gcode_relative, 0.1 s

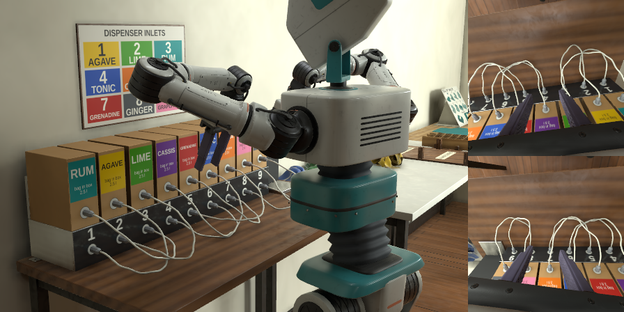R 398 -117 1101, 42 1 -91, -2 100 0, 61. L 363 199 1099, 41 8 -91, -21 98 -1, 61. Base. Camera -873 1179 1451, 74 -64 -21, -66 -75 -1

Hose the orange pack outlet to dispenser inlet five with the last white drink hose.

M2
